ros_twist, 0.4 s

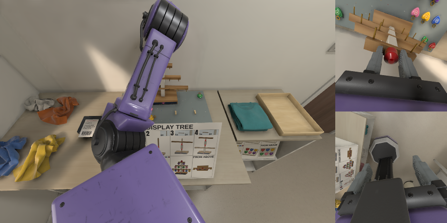R 385 -177 391, 0 0 -100, 0 -100 0, 94. L 429 651 305, 0 0 -100, -92 40 0, 37. Base. Head 57 52. Camera 91 64 710, 34 52 -78, 84 -54 0

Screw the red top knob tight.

right_twist: {linear: {x: 0.000, y: 0.000, z: 0.000}, angular: {x: 0.00, y: 0.00, z: 0.00}}
right_gripper: {position: 0.094}
left_twist: {linear: {x: 0.001, y: -0.001, z: 0.000}, angular: {x: 0.00, y: 0.00, z: 2.18}}
left_gripper: {position: 0.037}
cmd_vel: {linear: {x: 0.000, y: 0.000}, angular: {z: 0.000}}
head: {pan: 0.00, tilt: 0.00}
